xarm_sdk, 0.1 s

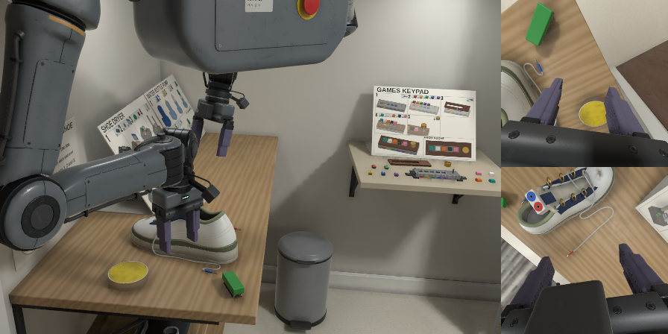R 376 -193 240, -4 26 -97, 99 16 0, 94. L 149 36 140, -1 0 -100, -9 100 0, 60. Base. Camera -614 481 648, 72 -60 -36, -63 -78 3
right.set_servo_cartesian([375.9, -193.4, 239.6, -179.9, -15.2, 99.0])
right.set_gripper_position(850)
left.set_servo_cartesian([148.6, 35.5, 140.1, 179.8, -0.3, -174.7])
left.set_gripper_position(543)
base.move(0.0, 0.0, 0.0)

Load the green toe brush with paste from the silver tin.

right.set_servo_cartesian([375.9, -193.5, 239.6, -179.9, -15.2, 99.0])
left.set_servo_cartesian([133.3, 8.3, 126.4, 179.8, -0.3, -180.8])
